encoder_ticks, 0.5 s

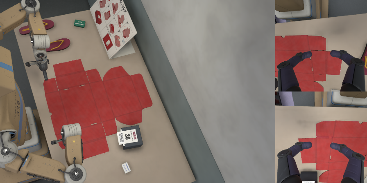R joints 81 39 -92 126 -82 -11 85, 290 -216 117, -1 10 -99, -1 99 10, 46, tips 0 -32 130, 0 31 131. L joints 81 40 -95 134 -81 -13 93, 259 214 116, 0 -11 -99, 0 99 -11, 46, tips 0 32 130, 0 -31 130. Torso joints 545. Base. Camera 234 -587 1760, 29 30 -91, 93 -32 19
2964,2496,1003,3479,1115,1926,3013,46,0,-32,130,0,31,131,2969,2499,970,3569,1126,1895,3105,46,0,32,130,0,-31,130,545,0,0,2048

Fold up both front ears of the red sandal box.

2961,2496,1024,3490,1095,1928,3024,46,0,-32,130,0,31,131,2959,2499,1001,3580,1100,1899,3117,47,0,32,130,0,-32,131,496,0,0,2048
